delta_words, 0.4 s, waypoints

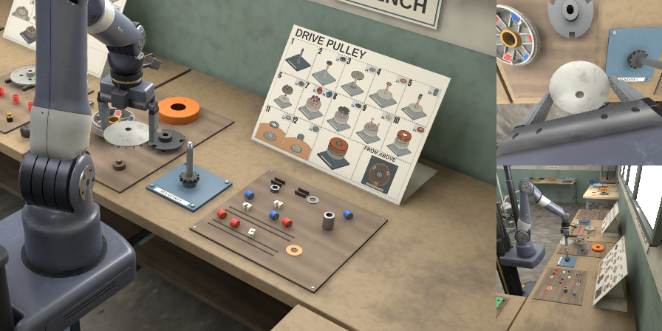R -224 895 1506, 0 100 0, 93 0 -36, 109. Base. Camera 1000, 3 54 84, 100 -5 0

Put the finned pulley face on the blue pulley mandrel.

R right 120 up 44 near 44 cw 7 close 9 B500500500
